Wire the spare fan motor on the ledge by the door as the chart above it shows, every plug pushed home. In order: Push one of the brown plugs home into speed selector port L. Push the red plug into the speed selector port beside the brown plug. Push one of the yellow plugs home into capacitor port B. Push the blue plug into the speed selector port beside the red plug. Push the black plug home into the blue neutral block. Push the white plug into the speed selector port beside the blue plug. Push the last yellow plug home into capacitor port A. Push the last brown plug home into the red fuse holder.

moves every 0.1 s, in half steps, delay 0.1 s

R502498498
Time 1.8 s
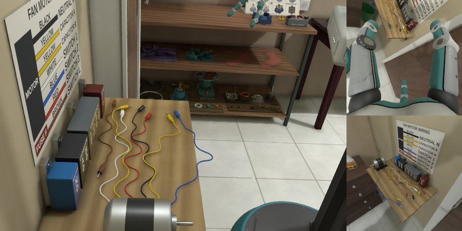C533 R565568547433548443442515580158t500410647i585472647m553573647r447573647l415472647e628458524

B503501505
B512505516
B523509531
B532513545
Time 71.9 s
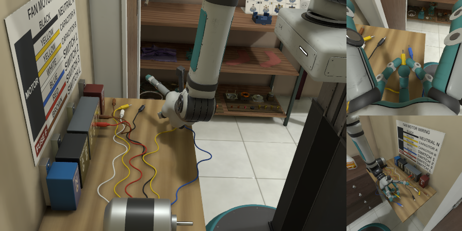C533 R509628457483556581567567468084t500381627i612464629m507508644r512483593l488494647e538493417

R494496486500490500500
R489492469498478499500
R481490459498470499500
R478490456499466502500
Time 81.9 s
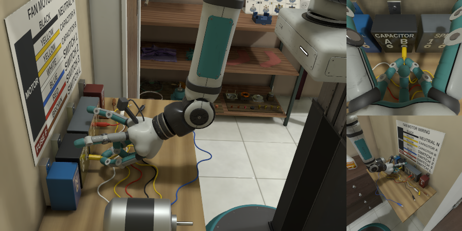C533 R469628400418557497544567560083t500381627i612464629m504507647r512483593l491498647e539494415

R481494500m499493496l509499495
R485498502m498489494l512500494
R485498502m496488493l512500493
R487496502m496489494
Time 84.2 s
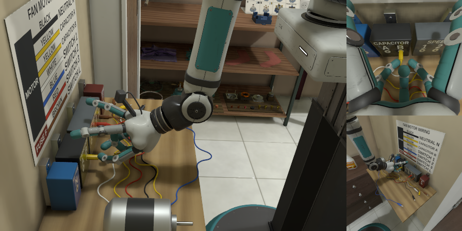C533 R469624404417556503547567557089t500381627i612464629m511515647r512483593l483494646e540490416

R551478558500536500500
R550484562500538500500
R550488562500538500500
R550492562500538500500
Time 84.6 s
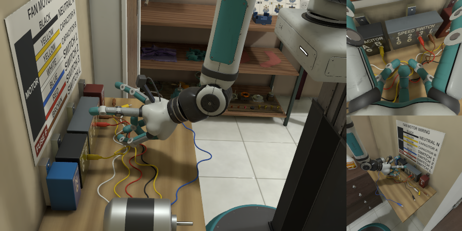C533 R480619417421556524561567542089t500381627i612464629m511515647r512483593l483494646e545485414

R549494564502538501500
R551498564502538501500
R552500562500538500500
R550500562500540500500
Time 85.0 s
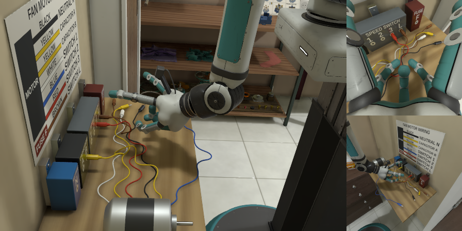C533 R491619431431556545570567524089t500381627i612464629m511515647r512483593l483494646e547483413

R547502563500540500500
R547508563500538500500
R549514564503538499500
R549520564503538499500
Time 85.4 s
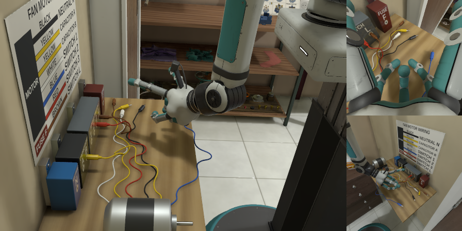C533 R502620445447556563574567502089t500381627i612464629m511515647r512483593l483494646e546484414

R546524560500536500500
R542526555500532500500
R536526547500528500500
R525520533500520500500
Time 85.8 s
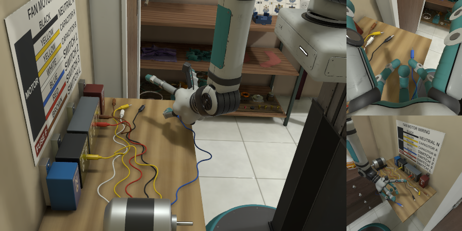C533 R512626458465556575572567484089t500381627i612464629m511515647r512483593l483494646e542488416

R518512522500512500500
R512506516500508500500
R507504511500506500500
R505502506
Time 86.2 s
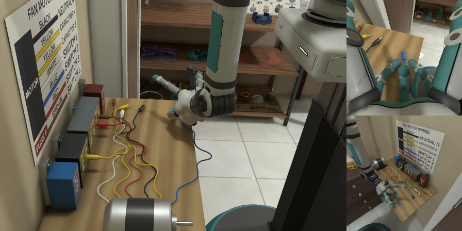C533 R515629462472556578570567477089t500381627i612464629m511515647r512483593l483494646e539492417

hold
hold
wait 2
R496506511500496500500
R491516522500492500500
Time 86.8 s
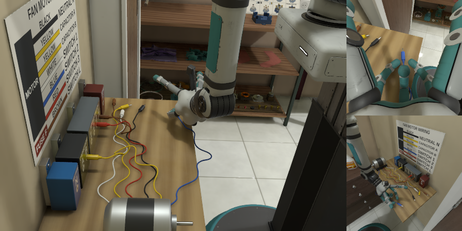C533 R515629462473556578570567476089t500381627i612464629m511515647r512483593l483494646e538492417

R492522527498492499500
R492522525498494499500
R495518517
R500514508
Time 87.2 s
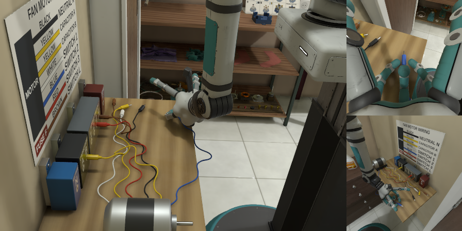C533 R513633467469556577572567480089t500381627i612464629m511515647r512483593l483494646e535496421

R501510504
R501508504
hold
Rm499502501l498501501
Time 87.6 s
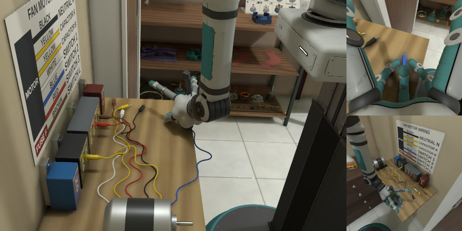C533 R512636468469556577572567480089t500381627i612464629m511514646r512483593l483494646e533499421

Rm499504501l497502502
Rm498506501l496503502
Rm494497500l505505500
Rm492493495l511506493
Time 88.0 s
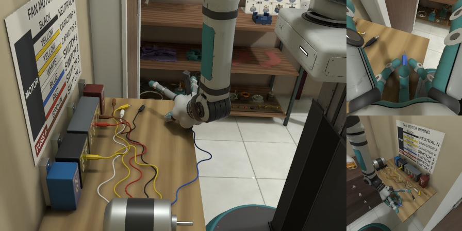C533 R512636468469556577572567480089t500381627i612464629m511513646r512483593l484494646e533499421

hold
Rm495497497l506504495
Rm495498498l504504497
hold
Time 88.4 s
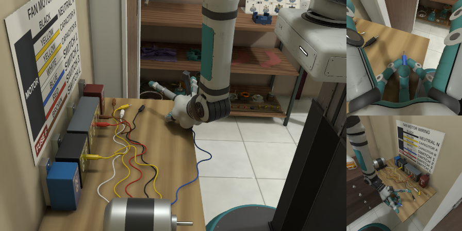C533 R512636468469556576572567480086t500381627i612464629m508510645r512483593l489496644e533499421

hold
Rl504503498
hold
hold
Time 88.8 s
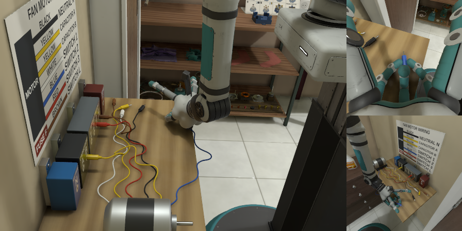C533 R512636468469557576572567480086t500381627i612464629m508511645r512483593l489497644e533499421

R505480497
R506462494
R508456488
R509462486
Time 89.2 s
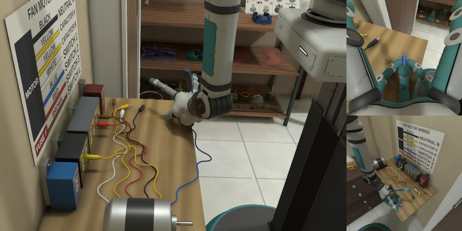C533 R513634467469557576572567480086t500381627i612464629m508511646r512483593l488497645e535495421

R505478489
hold
hold
hold
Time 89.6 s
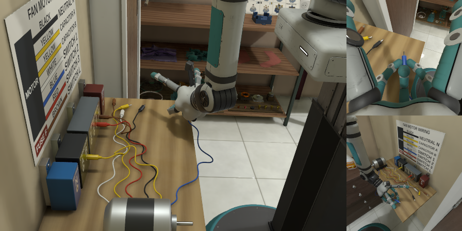C533 R514627465469557576572567480086t500381627i612464629m508511646r512483593l488497645e538490420

R492494491501488503500
R482492478501476503500
R474490469500470500500
R467490465500466500500
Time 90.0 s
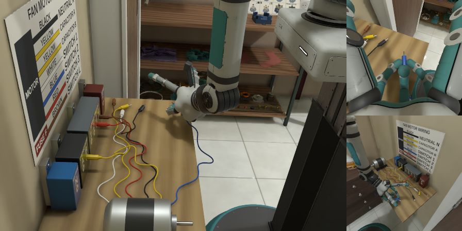C533 R511627462462556574573567487086t500381627i612464629m508511646r512483593l488497645e539490418

R465492464500466500500
R467494465500466500500
R467494465500466500500
R467494465499464502500
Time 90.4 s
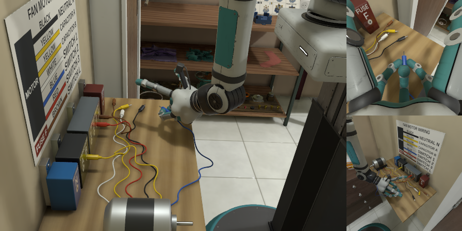C533 R504625455447556564574567504086t500381627i612464629m508511646r512483593l488497645e541489417

R465496464497464501500
R467498465498466499500
R467498465500466500500
R468496463499464502500
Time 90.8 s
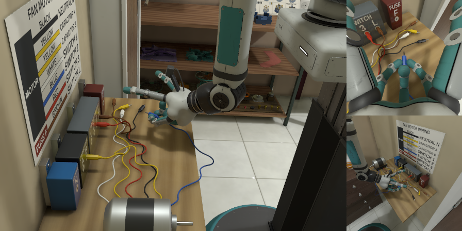C533 R495625445430556545570567525086t500381627i612464629m507511646r512483593l488497645e540488418

R467496465499464502500
R465496466500466500500
R465496466498466499500
R465494466498466499500
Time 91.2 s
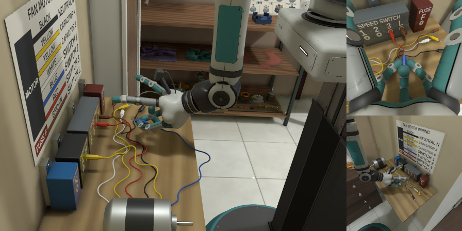C533 R487624435421556525561567543086t500381627i612464629m507511646r512483593l488497645e539488421

R466496468500470500500
R468498475499474502500
R470502482497482501500
R474504490498488499500
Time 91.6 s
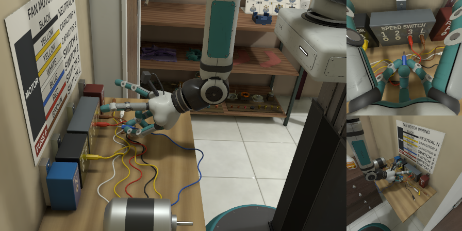C533 R479624428418556509551567555086t500381627i612464629m507511646r512483593l488497645e536488426

R480506496
R487506500
hold
R499498502
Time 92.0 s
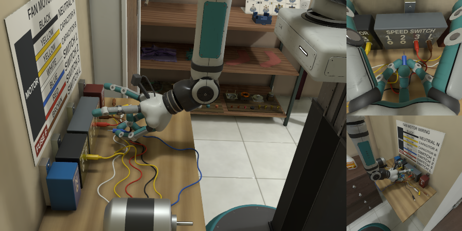C533 R473626426417556502547567558086t500381627i612464629m507511646r512483593l488497645e534489429

hold
hold
hold
R493498502
R485498502
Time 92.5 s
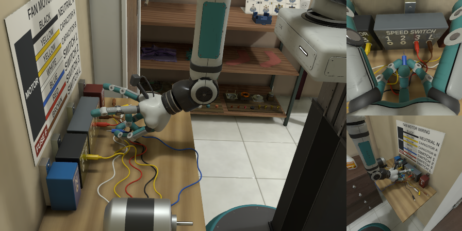C533 R473626426417556502547567558086t500381627i612464629m507512646r512483593l488497645e534489429

R483500501
R483500501
R485500502
R489500501
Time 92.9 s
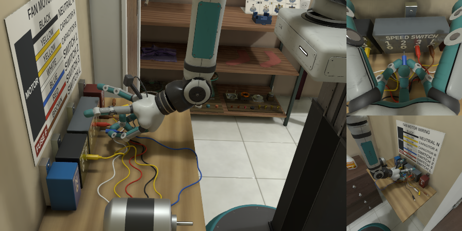C533 R469626426417556502547567558086t500381627i612464629m507512646r512483593l488497645e533490430

R489500501
R491502501
R493504502
R493502502
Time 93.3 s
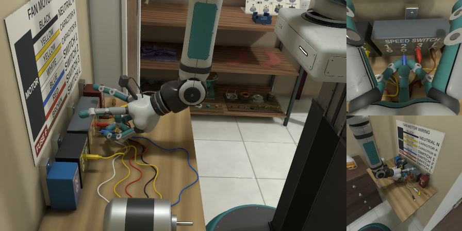C533 R466627425417556502547567558086t500381627i612464629m507512646r512483593l488497645e532491430

R493500502
R493498502
R497498501
hold
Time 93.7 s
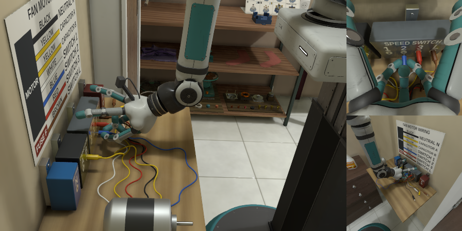C533 R464627426417556502547567558086t500381627i612464629m507512646r512483593l488497645e532492431

hold
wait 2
R497496501
R493496502
R491496501
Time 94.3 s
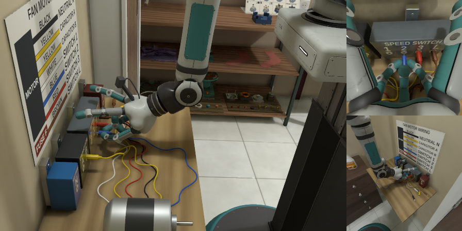C533 R464628425417556502547567558086t500381627i612464629m507512646r512483593l488497645e532492431

R491498501
hold
hold
hold
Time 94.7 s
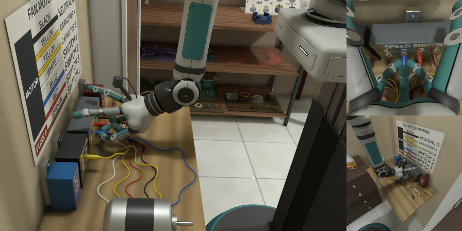C533 R463627425417556502547567558086t500381627i612464629m507512646r512483593l488498645e532492431

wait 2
Rm503505500l494498500
hold
Rm504505500
R501498503m505504500l494498500
Rm506505501
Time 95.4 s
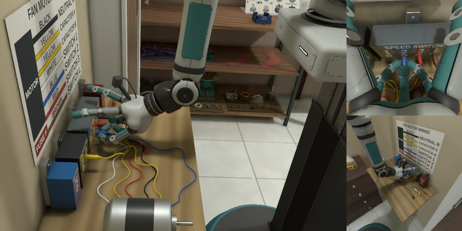C533 R462627425417556502547567558088t500381627i612464629m507515645r512483593l484496644e532492431

Rm507505503l498499499
Rm507504504
Rm506501503
Rm505499502
Rm503498502
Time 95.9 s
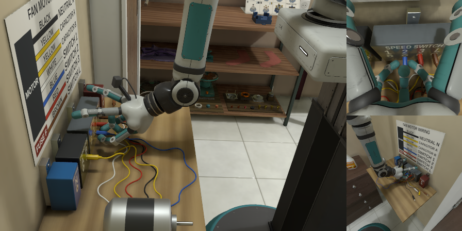C533 R462627425417556502547567558089t500381627i612464629m510516645r512483593l480495643e532492431

Rm501499502
Rm499502502
R503500503m498504501
R516502503500496500500m497507500
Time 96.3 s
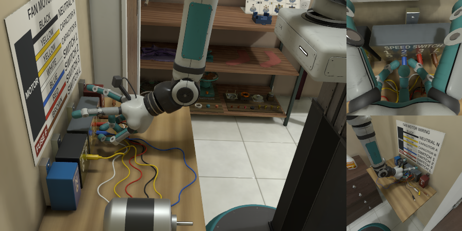C533 R462627425417556502547567558088t500381627i612464629m511513646r512483593l480495643e532492431

R528504504500492500500m497508499
R530504505499492502500m499506499l500500501
R526504504499494502500m502500501l502500502
R516502503m504496501l503500501
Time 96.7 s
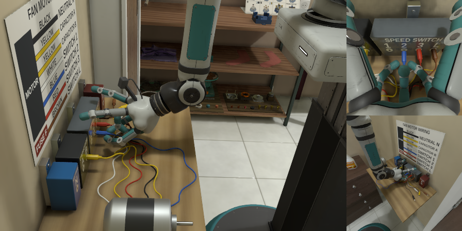C533 R466628426417556499544567560090t500381627i612464629m507518645r512483593l480495643e531492432

Rl503500501
Rl501500501
hold
Rm497495500l506501500
Rl506501500
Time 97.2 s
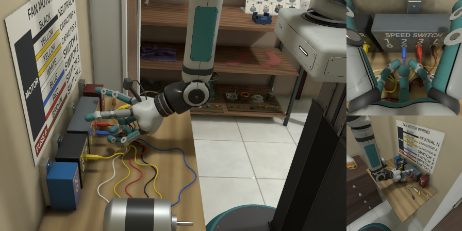C533 R468629426417555497543567560090t500381627i612464629m511515646r512483593l482495646e531493432

Rm497495500
Rm497495500l506502500
Rm497495499l506502499
Rm496495499
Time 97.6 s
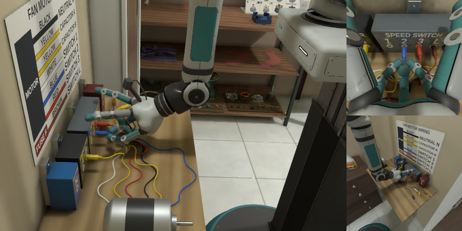C533 R468629426417555497543567560086t500381627i612464629m508510647r512483593l488496646e531493432

Rl505502499
Rm495495498l506502499
Rm495494497
Rm494493496l506503498
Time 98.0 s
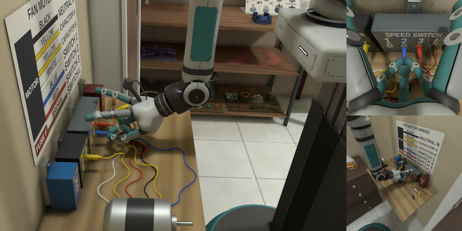C533 R469629426417555497543567560084t500381627i612464629m506508647r512483593l491497647e531493432

Rm492491494l509504496
Rm492491493l511505493
Rl509505494
hold
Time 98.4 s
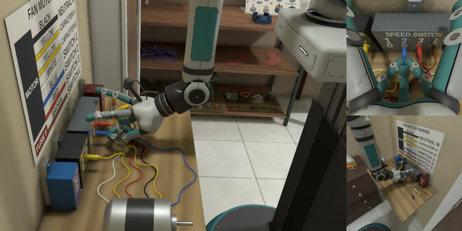C533 R469629426417556497543567560083t500381627i612464629m505507647r512483593l492497648e531493432

R497496501
R493496502500500500500
R489496503
R484494503
